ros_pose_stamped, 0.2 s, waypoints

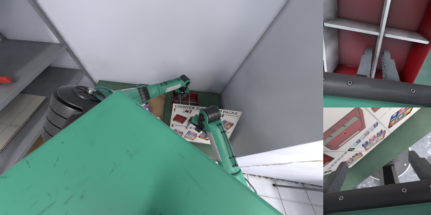R 424 24 1010, 0 0 -100, 0 -100 0, 110. L 667 291 861, -3 -3 -100, -53 85 -1, 18. Base. Camera 109 45 1657, 40 33 -85, 64 -77 0
right_pose: {position: {x: 0.4238, y: 0.0235, z: 1.0102}, orientation: {x: 1.000, y: 0.000, z: -0.001, w: 0.001}}
right_gripper: {position: 0.1100}
left_pose: {position: {x: 0.6671, y: 0.2911, z: 0.8607}, orientation: {x: 0.276, y: -0.961, z: 0.009, w: 0.016}}
left_gripper: {position: 0.0183}
base: {forward: 0.0000, left: 0.0000, turn_left: 0.000}

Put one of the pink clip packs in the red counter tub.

right_pose: {position: {x: 0.4236, y: 0.0238, z: 1.0103}, orientation: {x: 1.000, y: 0.000, z: -0.001, w: 0.001}}
left_pose: {position: {x: 0.6627, y: 0.2937, z: 0.8923}, orientation: {x: 0.285, y: -0.958, z: 0.007, w: 0.012}}
base: {forward: 0.0000, left: 0.0001, turn_left: 0.000}
